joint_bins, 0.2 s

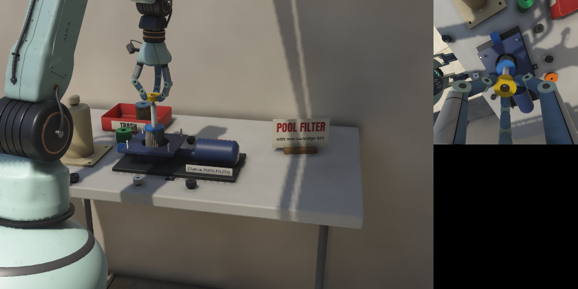R joints -4 14 98 2 60 44, 456 40 963, -3 4 -100, 75 -66 -5, 33, tips 0 -25 146, 21 12 146, -22 11 146. Torso joints 192. Base. Camera -736 -735 1389, 83 41 -38, 44 -90 -1

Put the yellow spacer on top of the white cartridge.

128 133 132 128 119 127 32 128 128 128 128 128 128 128 128 128 128 128 128 128
